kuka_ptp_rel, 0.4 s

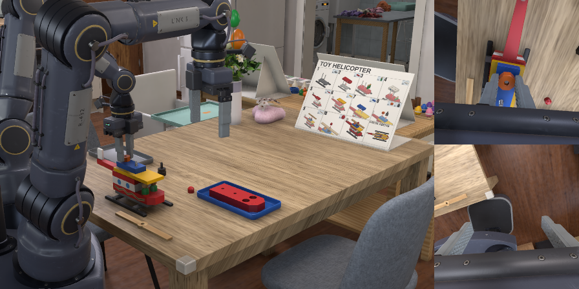R joints -24 5 -6 90 -19 91 19, 385 -203 357, 0 0 -100, 0 -100 0, 110. L joints 1 15 -11 115 -23 48 116, 385 298 132, 0 0 -100, 93 38 0, 25. Torso joints 465. Base. Camera -161 -1186 693, 47 82 -32, 87 -50 0

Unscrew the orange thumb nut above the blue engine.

R: PTP_REL {A1 -0.02, A2 0.02, A3 0.01, A4 -0.11, A5 0.00, A6 0.10, A7 0.00}
L: PTP_REL {A1 -5.13, A2 0.54, A3 -5.95, A4 -0.15, A5 2.10, A6 -0.42, A7 47.36}
L: GRIP(36.0)
